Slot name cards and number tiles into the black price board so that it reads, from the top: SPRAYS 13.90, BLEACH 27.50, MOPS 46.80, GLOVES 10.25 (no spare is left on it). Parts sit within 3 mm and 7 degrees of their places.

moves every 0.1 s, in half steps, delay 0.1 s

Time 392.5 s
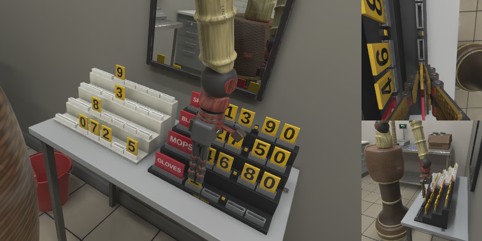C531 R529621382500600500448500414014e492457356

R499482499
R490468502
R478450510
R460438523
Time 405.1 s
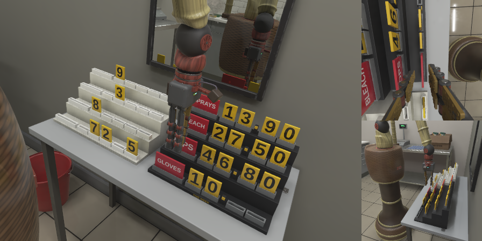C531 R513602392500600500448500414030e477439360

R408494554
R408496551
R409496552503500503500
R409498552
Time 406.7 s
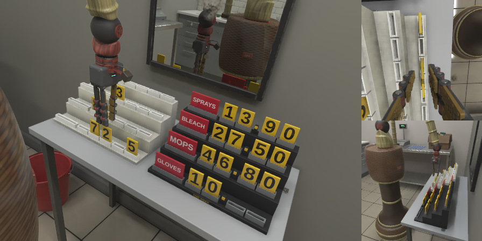C531 R456610427499600500448500414030e443444386

R500498497
hold
R501498496
hold
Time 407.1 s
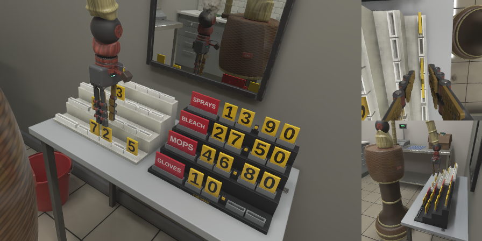C531 R456610427499600500448500414030e443445386

R501496496
hold
hold
R500508497
R500520497
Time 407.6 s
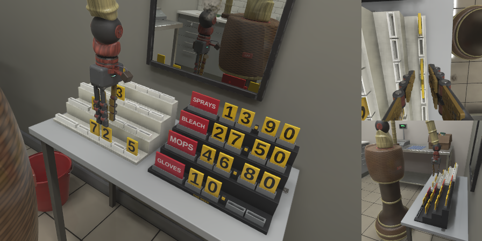C531 R456610426499600501448500414030e443444386

R500534497
R500540500501500499488
R500536497
R500520497
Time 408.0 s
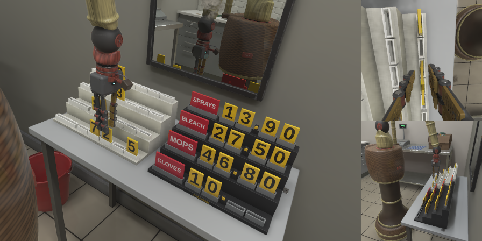C531 R456618426499600500448500414030e444451389

R500506497
hold
hold
R500496497500500500482
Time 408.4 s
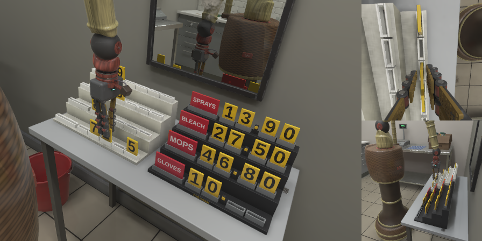C531 R456621426500600501448500414018e444453390

hold
hold
hold
hold
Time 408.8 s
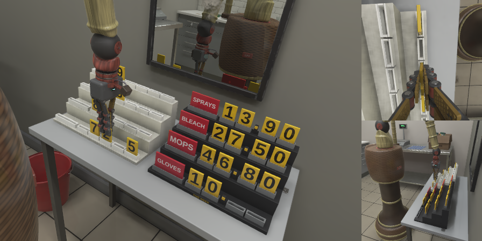C531 R456621426500600501448500414005e444453390

hold
hold
R500486497
R500472497
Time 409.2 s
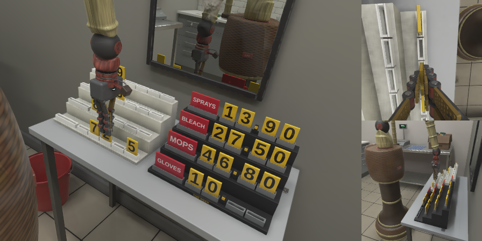C531 R456621426500600501448500414005e444453390

R503454497
R508438494
R523424483
R541418473
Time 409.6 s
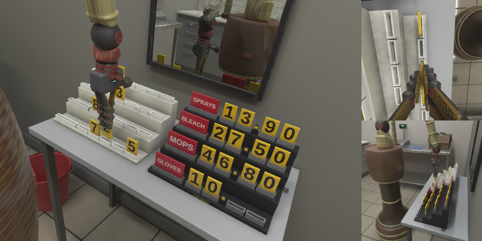C531 R457612426500600501448501414005e443446386

R562428462
R577444454
R585458448
R589468446
